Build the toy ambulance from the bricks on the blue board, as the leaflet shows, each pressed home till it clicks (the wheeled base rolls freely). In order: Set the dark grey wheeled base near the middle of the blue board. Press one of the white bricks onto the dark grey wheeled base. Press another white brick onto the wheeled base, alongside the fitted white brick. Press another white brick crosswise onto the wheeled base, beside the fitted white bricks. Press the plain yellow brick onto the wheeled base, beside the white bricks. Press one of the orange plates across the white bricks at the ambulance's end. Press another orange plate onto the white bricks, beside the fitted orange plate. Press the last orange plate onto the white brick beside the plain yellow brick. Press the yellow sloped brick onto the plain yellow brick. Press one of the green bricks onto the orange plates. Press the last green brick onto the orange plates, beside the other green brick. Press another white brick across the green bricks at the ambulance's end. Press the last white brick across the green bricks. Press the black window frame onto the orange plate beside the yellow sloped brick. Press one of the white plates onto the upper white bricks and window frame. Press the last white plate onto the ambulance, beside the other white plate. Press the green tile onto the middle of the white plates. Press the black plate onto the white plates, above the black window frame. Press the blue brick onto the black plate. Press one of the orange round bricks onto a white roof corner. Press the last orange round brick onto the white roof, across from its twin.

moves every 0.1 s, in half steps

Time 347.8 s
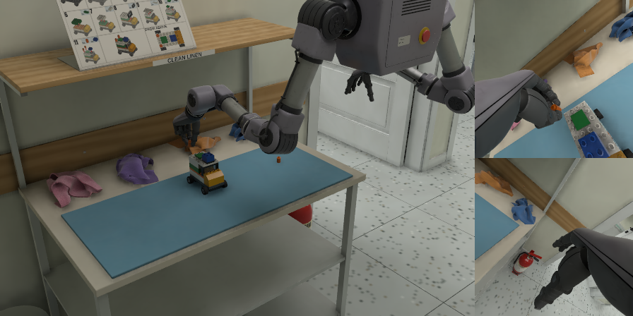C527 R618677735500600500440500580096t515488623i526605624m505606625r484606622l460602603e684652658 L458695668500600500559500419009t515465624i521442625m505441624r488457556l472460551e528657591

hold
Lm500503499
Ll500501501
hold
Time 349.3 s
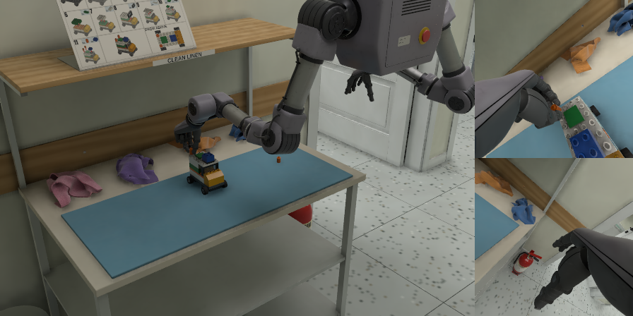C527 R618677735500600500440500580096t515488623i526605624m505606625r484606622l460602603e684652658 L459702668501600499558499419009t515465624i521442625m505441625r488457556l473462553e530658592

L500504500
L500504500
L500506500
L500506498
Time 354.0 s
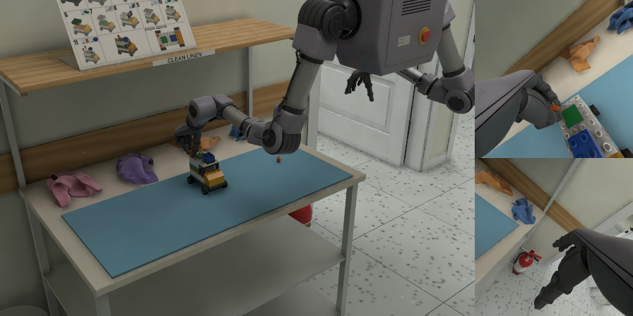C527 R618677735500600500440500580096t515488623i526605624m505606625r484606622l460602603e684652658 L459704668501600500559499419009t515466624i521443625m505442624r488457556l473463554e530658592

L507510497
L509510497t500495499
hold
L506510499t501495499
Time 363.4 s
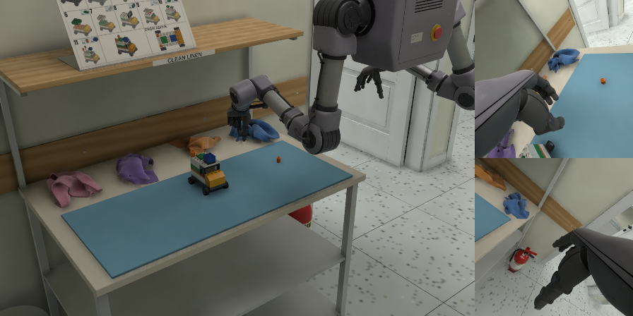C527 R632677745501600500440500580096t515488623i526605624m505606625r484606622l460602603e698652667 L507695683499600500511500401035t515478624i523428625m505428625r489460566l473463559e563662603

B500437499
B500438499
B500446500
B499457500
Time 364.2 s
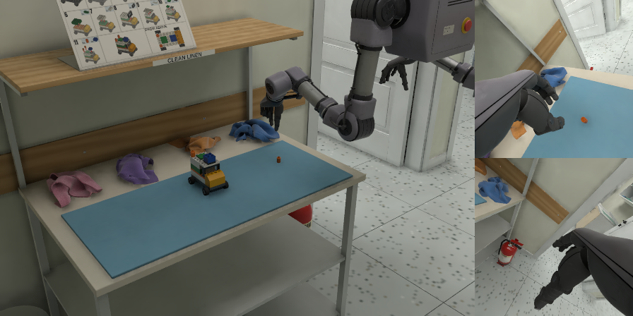C527 R659677765500600500440500580096t515488623i526605624m505606625r484606622l460602603e725652687 L534695704499600500511500401035t515478624i523428625m505428625r489460566l473463559e590662623

hold
hold
hold
hold
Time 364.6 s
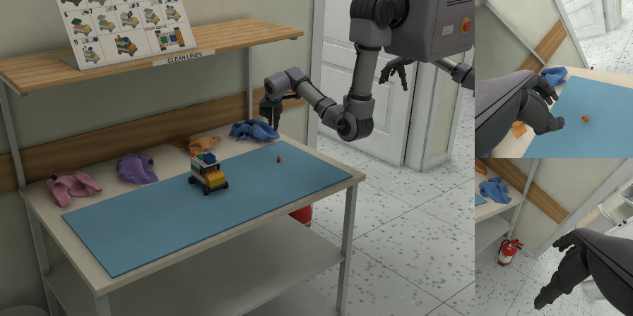C527 R659677765500600500440500580096t515488623i526605624m505606625r484606622l460602603e724652687 L533695704499600500511500401035t515478624i523428625m505428625r489460566l473463559e589662623

L500516500
L500536498
L500562498
L501578496
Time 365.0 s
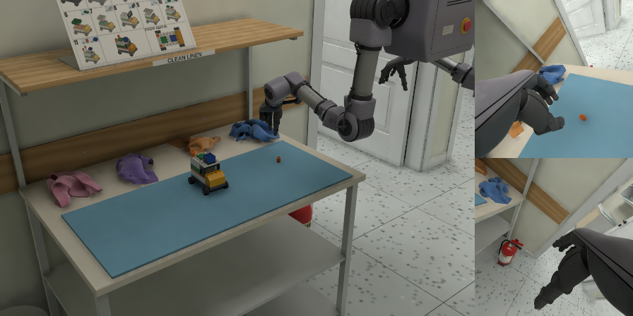C527 R659677765500600500440500580096t515488623i526605624m505606625r484606622l460602603e724652687 L533702703499600500511500401035t515478624i523428625m505428625r489460566l473463559e590662623

L500580498
L500572498
L498556500
L500540500500498500500
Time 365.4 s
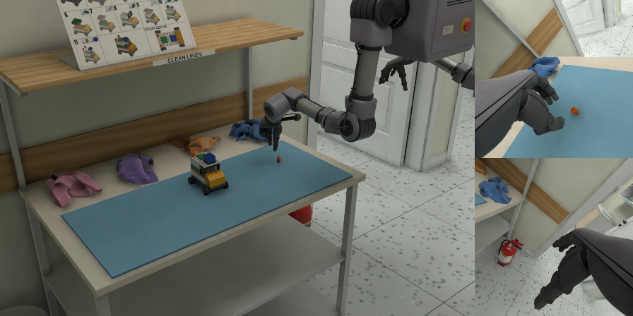C527 R659677765500600500440500580096t515488623i526605624m505606625r484606622l460602603e724652687 L533715703500600500511500401035t515478624i523428625m505428625r489460566l473463559e591662623

L500518500
L500506500
hold
hold
L512506502
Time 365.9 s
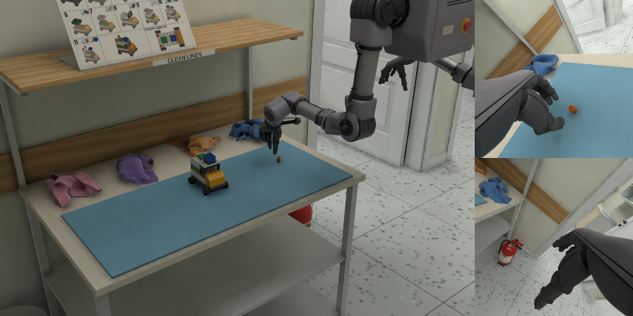C527 R659677765500600500440500580096t515488623i526605624m505606625r484606622l460602603e724652687 L533719703500600500512500401035t515478624i523428625m505428625r489460566l473463559e591662623

L524516502
L530526503
L524530502
L514530502
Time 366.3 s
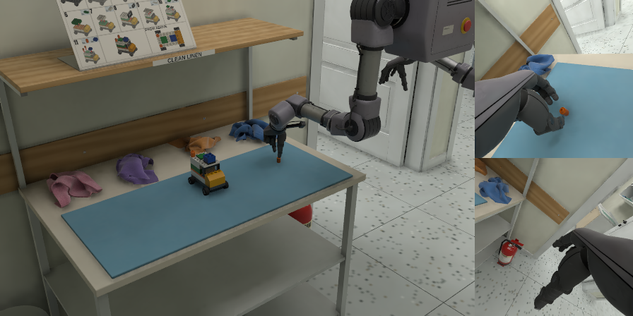C527 R659677765500600500440500580096t515488623i526605624m505606625r484606622l460602603e724652687 L538723704500600500512500401035t515478624i523428625m505428625r489460566l473463559e596662624

L508530501
L504526501
L502520500
L500512500
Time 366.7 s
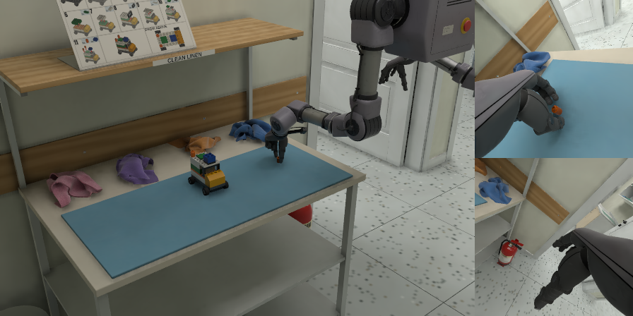C527 R659677765500600500440500580096t515488623i526605624m505606625r484606622l460602603e724652687 L539729704500600500512500401035t515478624i523428625m505428625r489460566l473463559e596662625

hold
hold
hold
Lt500497500i500502500m500504500
L498500500t500493500i499506500m500507500
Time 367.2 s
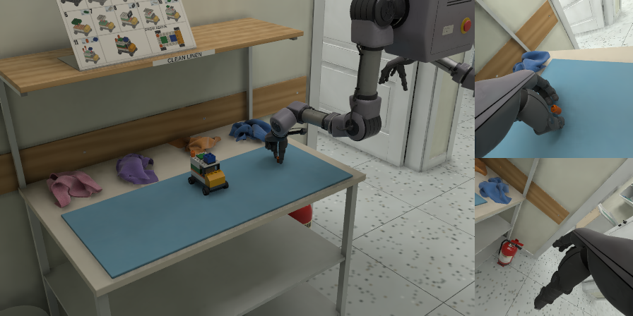C527 R659677765500600500440500580096t515488623i526605624m505606625r484606622l460602603e724652687 L539729704500600500512500401032t515476624i523429625m505430625r489460566l473463559e596662625

Lt500490500i499509500m500510500
Lt500489500i499511500m500511500
Lt500492500i499510500m500505500
Lt500498500i500504500m500505500
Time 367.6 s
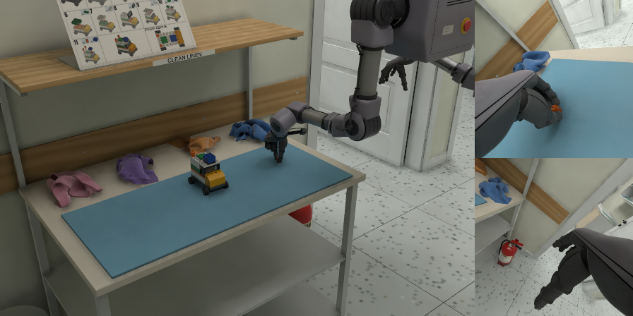C527 R659677765500600500440500580096t515488623i526605624m505606625r484606622l460602603e724652687 L539729704500600500512500401011t515466624i522440625m505440626r489460566l473463559e596662625

Lt500501500i500499500m500502499
L500496500t501495498i500501499m500505498r500500499l500500499
L500484500t501488496i500505498m500506497r500500497l500500497
L498466498t501492498i500503499m500503499
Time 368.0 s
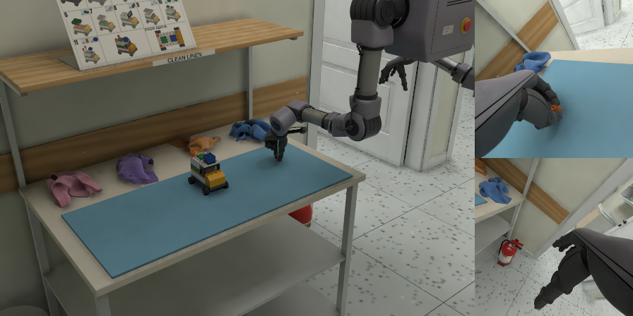C527 R659677765500600500440500580096t515488623i526605624m505606625r484606622l460602603e724652687 L539727704500600500512500401009t515465624i522441625m505442625r489460564l473462557e596662625

L483444491500496502500t500495499r500500497
L464430484500492502500t500494498i500503499m500504498r500500497l500500498
L443428476500488500500t500492498m500505498l500500498
L428432469500486498500t501490497i500504499r500500497l500500498
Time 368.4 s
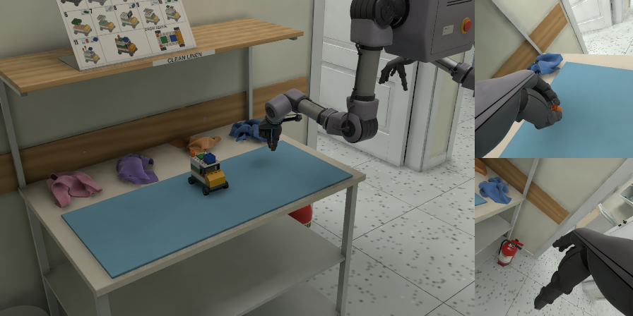C527 R659677765500600500440500580096t515488623i526605624m505606625r484606622l460602603e725652687 L531713700499600500518500402009t515465624i522441625m505442625r489460561l473463555e592662620

L417438465500484498500m500506498r500499497l500499498
L413446462500482500500t501489496i500506498m500507497l500499498
L409450462500482500500r500499497l500499498
L410456460500482500500m500507497l500499498
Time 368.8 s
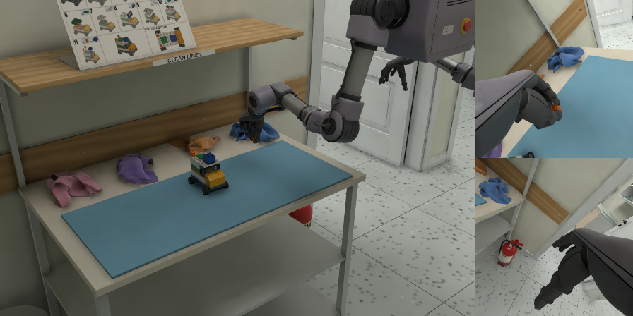C527 R659677765500600500440500580096t515488623i526605624m505606625r484606622l460602603e725652687 L515704693499600500529500404008t515464624i522441625m505442625r488459558l473462553e576658611

L406460459500480500500t500488496r500499498
L406464459500480500500l500499499
L406470459500480500500i500506498m500508497r500499499l500499499
L406472459500482500500
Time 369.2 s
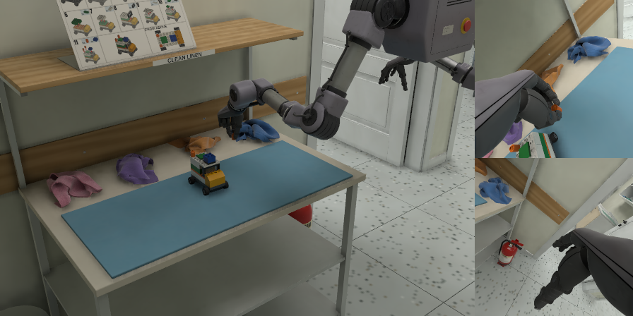C527 R659677765500600500440500580096t515488623i526605624m505606625r484606622l460602603e725652687 L496696685500600500542500409008t515464623i522441625m505442625r488458556l472460551e559650603

L404476459500480500500t501487496
L406482459502480502500
L417490463502482502500
L432498470500486500500
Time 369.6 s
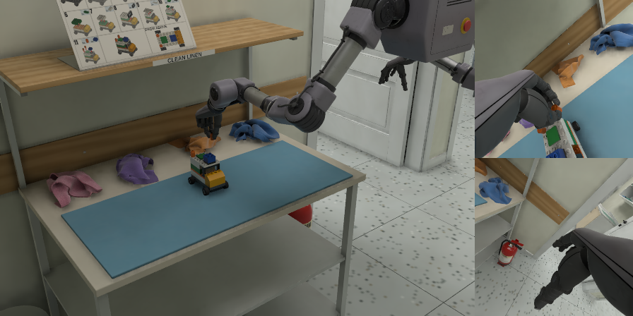C527 R659677765500600500440500580096t515488623i526605624m505606625r484606622l460602603e725652687 L477692677500600501553501415008t515464624i521441625m505442626r488457556l472460551e548642599

L451506479500490500500
L472514489
L489512494500498502500
hold
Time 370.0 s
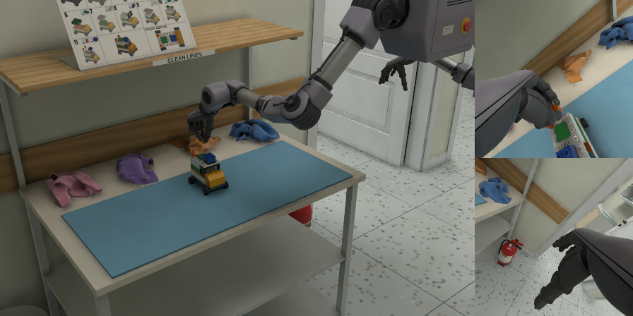C527 R659677765500600500440500580096t515488623i526605624m505606625r484606622l460602603e725652687 L470694674500600501557501418008t515464624i521441625m505442626r488457556l472460551e545641601

hold
L500500500
Lt502487496i499507498m500508496l500501502
hold
hold
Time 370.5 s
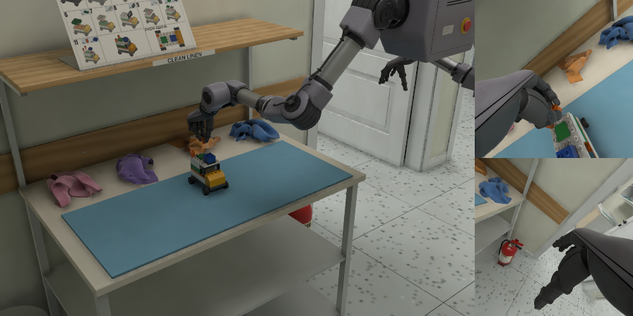C527 R659677765500600500440500580096t515488623i526605624m505606625r484606622l460602603e724652687 L469694674499600501557501418008t515464624i521442625m505442625r488457556l472461552e545641601

Ll500501501
hold
Ll500501501
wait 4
L500506498502500500500
L501514494504498499500
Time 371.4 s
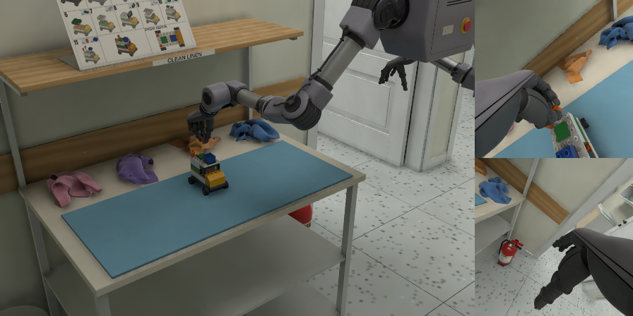C527 R659677765500600500440500580096t515488623i526605624m505606625r484606622l460602603e724652687 L469695674499600501557501418008t515464624i521442625m505442625r488457556l473462554e545641601

L501522494
L500524498502500500500
L500526502
L500526502
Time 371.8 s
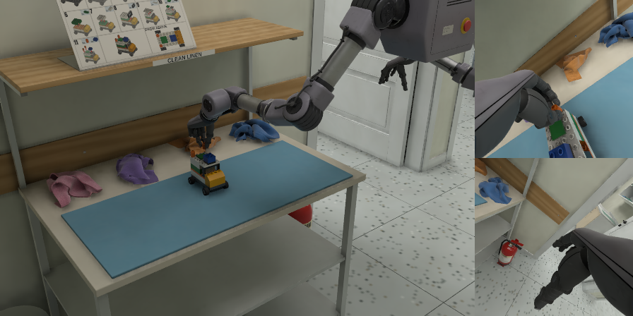C527 R659677765500600500440500580096t515488623i526605624m505606625r484606622l460602603e724652687 L470699673499600503558503418008t515465624i521442625m505442625r488457556l473462554e547642602

L500520500
L500512500
hold
L500504500
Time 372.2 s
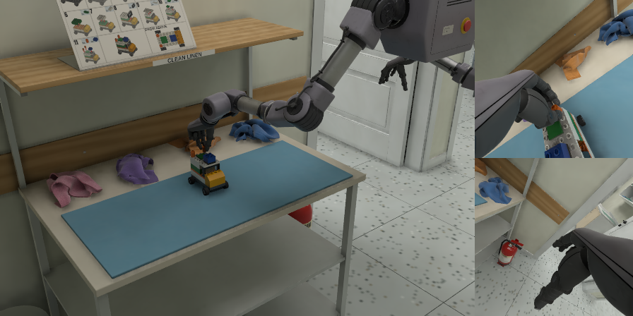C527 R659677765500600500440500580096t515488623i526605624m505606625r484606622l460602603e724652687 L470702673499600503558503418008t515465624i521442625m505442625r488457556l473462554e547643603

L500504500
L500506500
L500506500
L502506498
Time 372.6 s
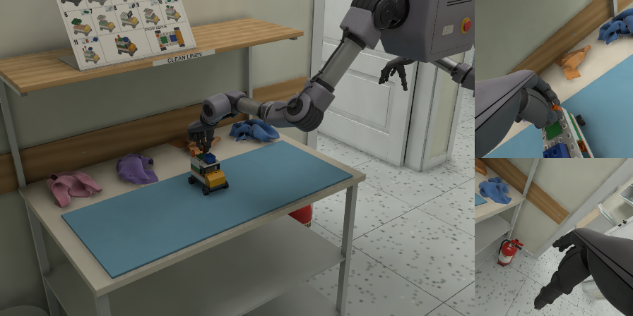C527 R659677765500600500440500580096t515488623i526605624m505606625r484606622l460602603e724652687 L470703673499600503558503418008t515465624i521442625m505442625r488457556l473462554e548644604

hold
L502504498
hold
hold
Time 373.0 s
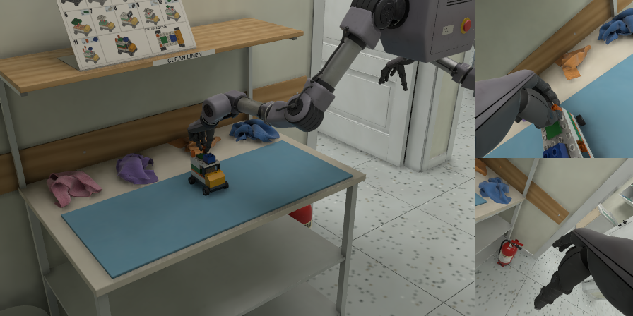C527 R659677765500600500440500580096t515488623i526605624m505606625r484606622l460602603e724652687 L470703673499600503558503418008t515465624i521442625m505442625r488457556l473462554e548644604

hold
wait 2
L502508498
hold
hold
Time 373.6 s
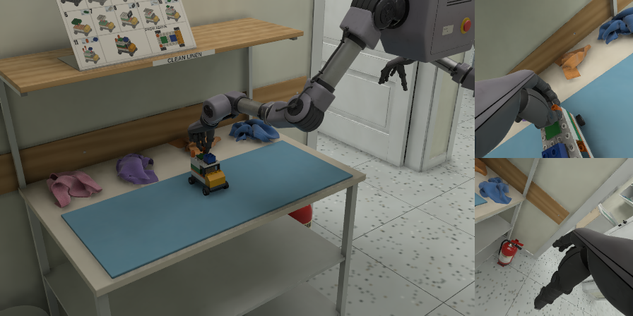C527 R659677765500600500440500580096t515488623i526605624m505606625r484606622l460602603e724652687 L470704673499600503558503418008t515465624i521442625m505442625r488457556l473462554e548644604

L502504498
L502506498
hold
hold
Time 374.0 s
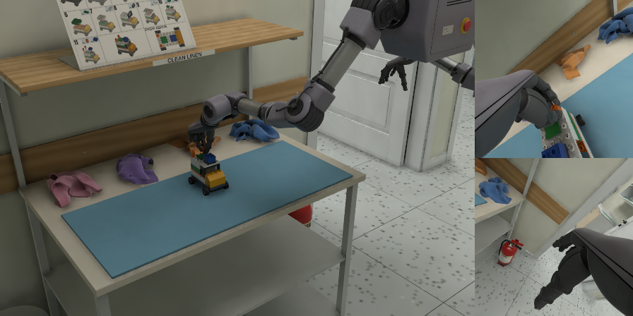C527 R659677765500600500440500580096t515488623i526605624m505606625r484606622l460602603e724652687 L470704673499600503558503418008t515465624i521442625m505442625r488457556l473462554e548644604

L502508498
hold
hold
L504506499
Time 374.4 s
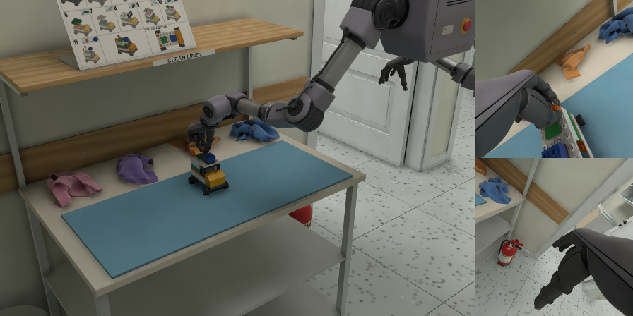C527 R658677765500600500440500580096t515488623i526605624m505606625r484606622l460602603e724652687 L470704673499600503558503418008t515464624i521442625m505442625r488457556l473462554e548644604

hold
hold
hold
L500502500
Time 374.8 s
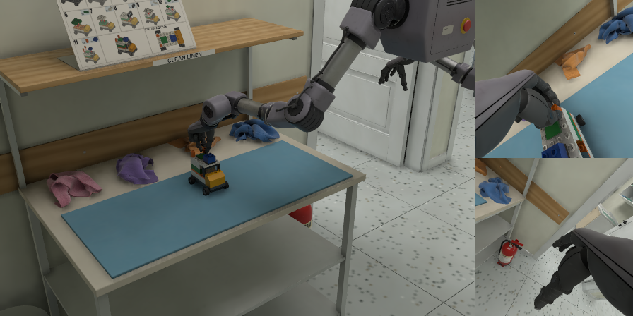C527 R658677765500600500440500580096t515488623i526605624m505606625r484606622l460602603e724652687 L470704673499600503558503418008t515464624i521442625m505442625r488457556l473462554e548644604

hold
hold
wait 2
L500500500t501493498i500503499m500504498l500501500
Lt501500500i500501500m500501500l500499500
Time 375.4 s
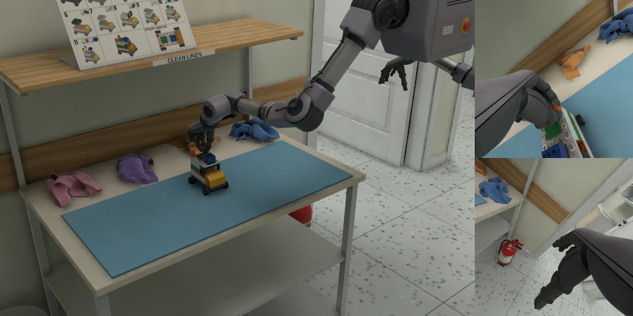C527 R659677765500600500440500580096t515488623i526605624m505606625r484606622l460602603e724652687 L470704673499600503558503418008t516465624i521442625m505442625r488457556l473462554e548644604

Lt500501500i500499500m500499500l500499500
L500500500l500499500
Lt500501500i500499500m500499500
Li500499500m500499500l500501500
Lt500505500i501495500m500494500r500500501
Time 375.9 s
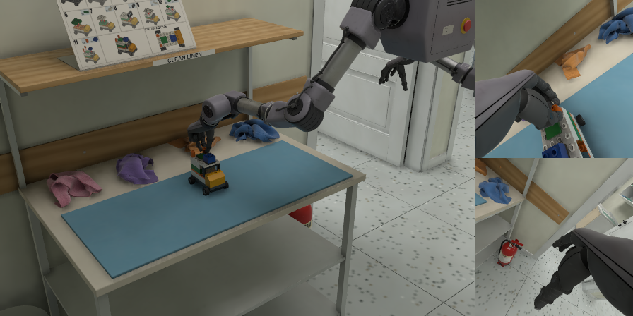C527 R659677765500600500440500580096t515488623i526605624m505606625r484606622l460602603e725652687 L470704673499600503558503418012t516467624i522440625m505441626r488457556l473462554e548644604

Lt499507500i501493500m500491499r500502505l500501503
Lt499505500m500493500r500501505l500500504
Li500497500m500497500r500501505l500500504
L500492500t500502500i500498500m500499500r500501505l500500503
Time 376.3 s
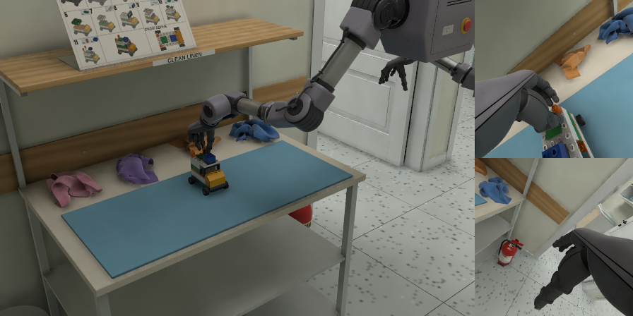C527 R659677765500600500440500580096t515488623i526605624m505606625r484606622l460602603e725652687 L470704673499600503558503418025t515473624i522433625m505433625r488459560l473462557e548644604

L500478500t500505500i500495500m500496500r500501505l500500502
L502460500t500509500i501492500m500492500
L508442499r500500502
L524432500
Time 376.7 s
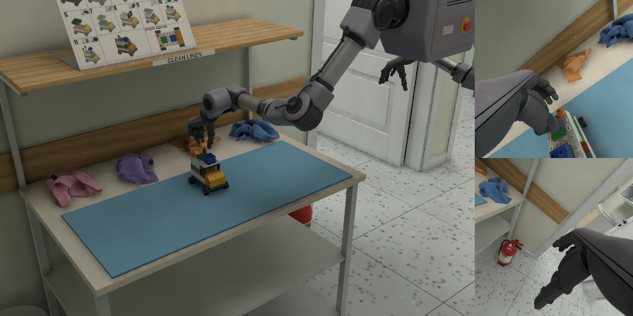C527 R659677765500600500440500580096t515488623i526605624m505606625r484606622l460602603e725652687 L470697673499600503558503418039t515480624i523426625m505426625r489460566l473462559e546641600

L543424499
L559432498500500500500
L567438500
L567448502
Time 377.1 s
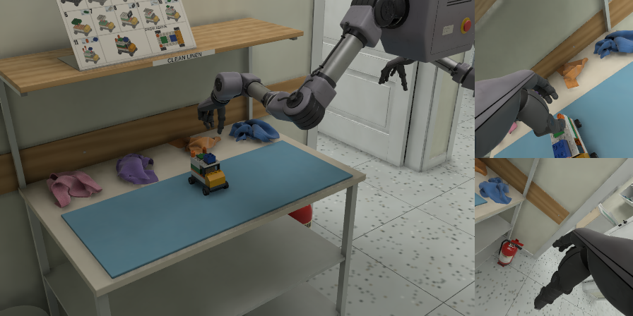C527 R659677765500600500440501580096t515488623i526605624m505606625r484606622l460602603e725652687 L481682673498600502558503419042t515482624i523425625m505425625r489460566l473462559e546634587

L561458501
L549472501
L535486500
L520496502
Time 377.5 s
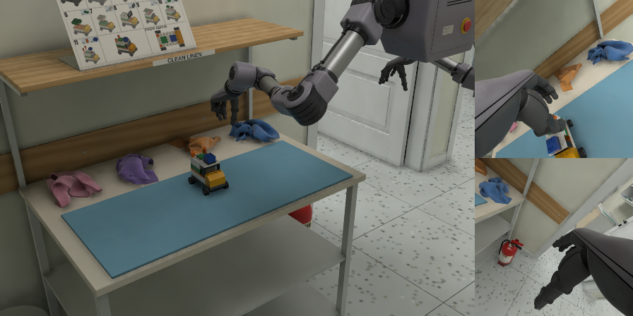C527 R659677765500600500440501580096t515488623i526605624m505606625r484606622l460602603e725652687 L491676673498600503558503419042t515482624i523425625m505425625r489460566l473462559e545628580

hold
hold
hold
hold
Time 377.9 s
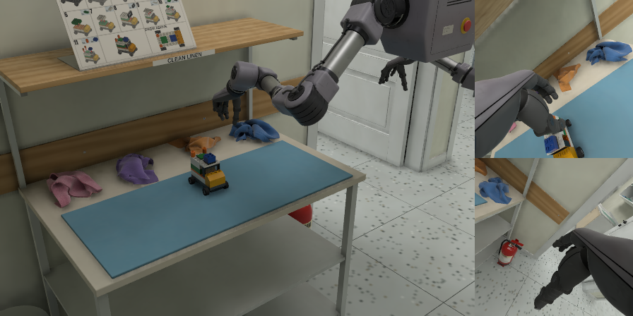C527 R659677765500600500440500580096t515488623i526605624m505606625r484606622l460602603e724652687 L492676673499600503558503418042t515482624i523425625m505425625r489460566l473462559e546628580

hold
hold
hold
hold
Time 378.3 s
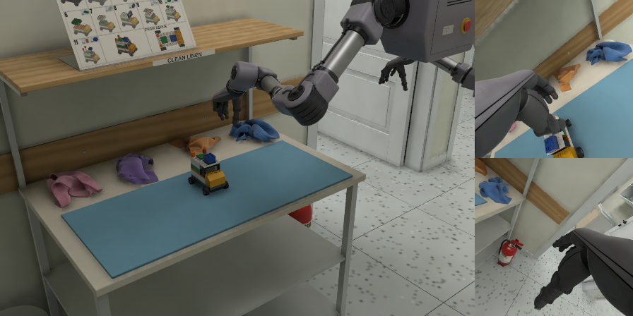C527 R659677765500600500440500580096t515488623i526605624m505606625r484606622l460602603e724652687 L492676673499600503558503418042t515482624i523425625m505425625r489460566l473462559e546628580

hold
hold
hold
hold
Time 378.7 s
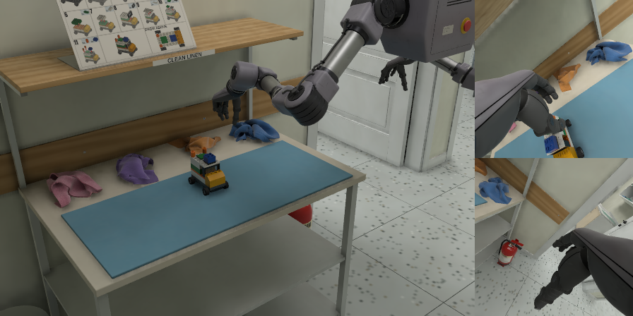C527 R659677765500600500440500580096t515488623i526605624m505606625r484606622l460602603e724652687 L492676673499600503558503418042t515482624i523425625m505425625r489460566l473462559e546628580

done
